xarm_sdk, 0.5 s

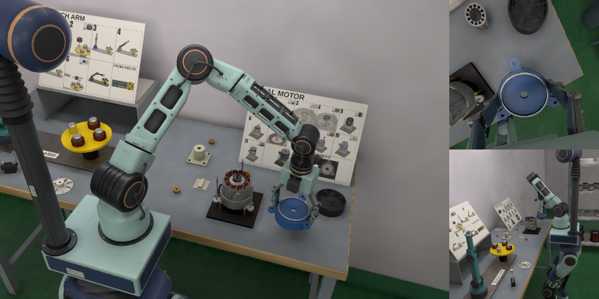R 280 -429 102, 0 -1 -100, -26 -96 1, 107. Base. Camera -639 -455 1057, 75 21 -63, 29 -96 3
arm.set_servo_cartesian([279.9, -428.8, 101.8, 179.3, -0.4, -15.3])
arm.set_gripper_position(661)
base.move(0.0, 0.0, 0.0)

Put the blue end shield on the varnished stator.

arm.set_servo_cartesian([295.7, -377.8, 184.7, 179.6, -0.4, -10.7])
arm.set_gripper_position(591)
base.move(-0.2, 0.1, 0.0)
